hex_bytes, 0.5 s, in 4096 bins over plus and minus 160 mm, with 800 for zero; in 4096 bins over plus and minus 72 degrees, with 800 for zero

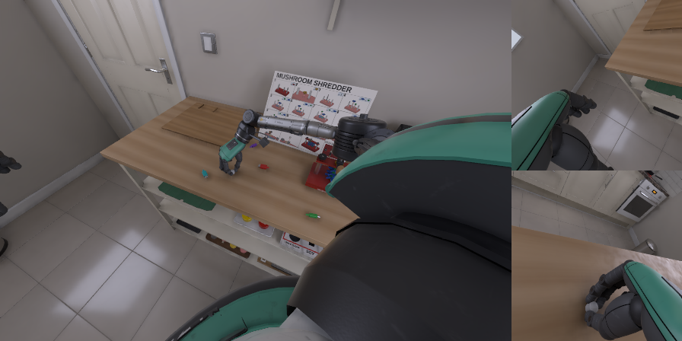R -84 510 465, -1 100 -1, -86 -1 -51, 7, tips 15 34 124, 24 56 125, 7 57 125, -10 40 62, -21 40 56. L -435 245 182, 0 100 0, 60 0 -80, 96, tips 15 12 123, 21 -106 124, 4 -106 125, -13 -107 122, -28 -104 102. Base. Head -37 46. Camera 525, 2 74 67, 100 -2 0

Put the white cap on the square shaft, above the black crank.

801803713800800800FFF8008008007FE7F07FA8008008008028067D97F68067E3800800800800800800000800800800800800800800800800800800800800800800800800800800800
